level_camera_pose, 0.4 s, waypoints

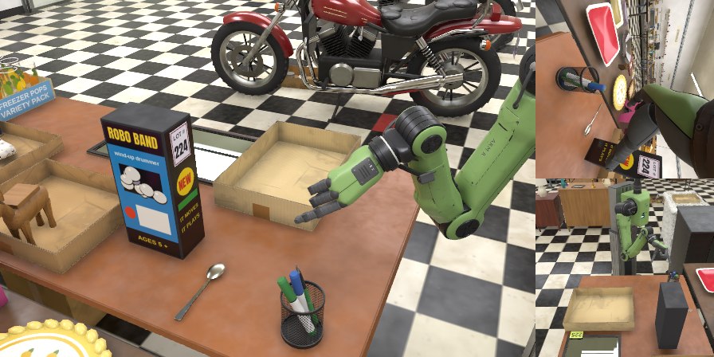R 77 507 715, -63 64 43, -55 2 -83, 72, tips 15 -12 123, 15 106 123, 6 44 74, -10 40 66. Camera 737, -1 54 84, 100 2 0
R519627429437564543445502417072t500500500i500500500m500500500r500500500

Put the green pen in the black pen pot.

done
